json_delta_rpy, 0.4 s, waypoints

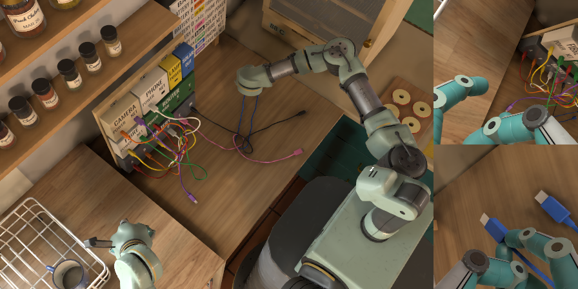R 631 -373 46, 38 -52 -77, -44 63 -64, 14, tips 0 27 100, 8 3 145, -8 3 146. L 485 337 298, 58 -27 -77, 70 -32 64, 41, tips 0 -29 102, 24 -14 147, -25 -14 146. Base. Camera 148 435 1333, 27 -36 -89, -77 -64 2

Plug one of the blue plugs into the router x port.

{"right": {"position": {"x": -1.6, "y": 33.5, "z": 77.4}, "rotation": {"roll": 1.3, "pitch": 1.0, "yaw": 26.7}, "grip": 0.00, "thumb": {"thumb_x": 0.0, "thumb_y": 0.7, "thumb_z": 0.8}, "index": {"index_x": -9.3, "index_y": -1.1, "index_z": -4.6}, "middle": {"middle_x": 9.6, "middle_y": -0.8, "middle_z": -4.3}}, "left": {"position": {"x": -0.2, "y": -0.1, "z": 0.2}, "thumb": {"thumb_x": 0.0, "thumb_y": 0.0, "thumb_z": -0.6}, "index": {"index_x": -0.2, "index_y": 0.0, "index_z": 0.0}, "middle": {"middle_x": -0.6, "middle_y": -0.4, "middle_z": -0.2}}, "base": {"forward": 0.1, "left": 0.0, "turn_left": 0.0}}
